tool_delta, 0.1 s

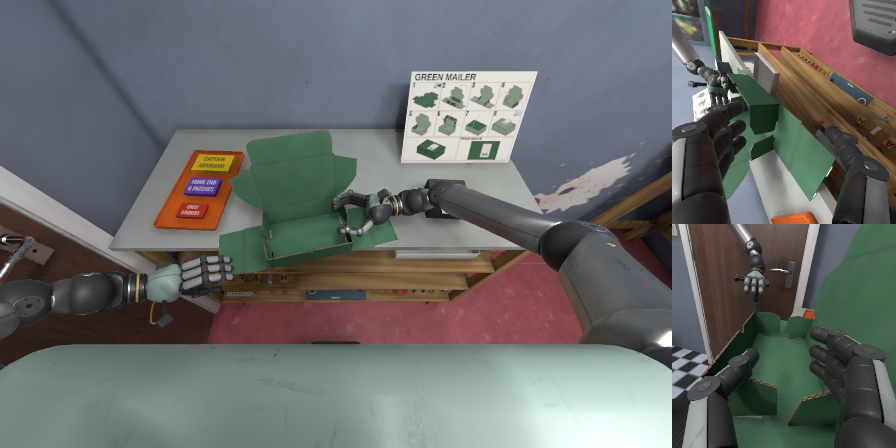R 12 555 384, -98 6 -21, -21 -22 95, 58, tips 0 -38 145, 23 37 147, 0 37 147, -23 38 147. L -289 574 206, 78 55 31, -52 84 -18, 93, tips 0 59 146, 23 -53 147, 0 -52 147, -23 -53 147. Base. Head 0 57. Camera 1466, 0 84 54, 100 0 0

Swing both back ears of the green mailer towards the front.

R496499500500500501501t500500499i500500500m500500500r500498500 L519523504513498497484t500493500i500511500m500511500r500511500 B500500500
